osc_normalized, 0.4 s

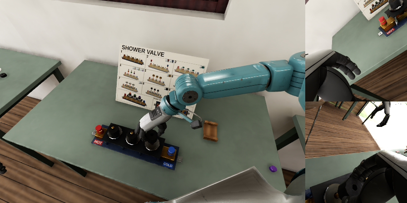R 342 -99 143, 0 1 -100, 9 100 1, 34, tips 16 21 124, 24 70 126, 6 71 125. L 341 390 154, 0 0 -100, -90 44 0, 56, tips 15 -11 124, 24 -82 126, 6 -83 125. Base. Head -19 50. Camera 111 -24 621, 61 -20 -77, -32 -95 0

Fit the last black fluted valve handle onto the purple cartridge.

[-0.007, -0.014, -0.007, 0.000, 0.000, 0.000, 0.59, 0.000, 0.000, 0.000, 0.000, 0.000, 0.000, 0.000, 0.000, 0.000, 0.000, 0.000, 0.000, 0.000, 0.000, 0.000, -0.16, 0.000, 0.000, 0.000, 0.000, 0.000, 0.000, 0.000, 0.000, 0.000, 0.000, 0.000, 0.000, 0.000, 0.000]
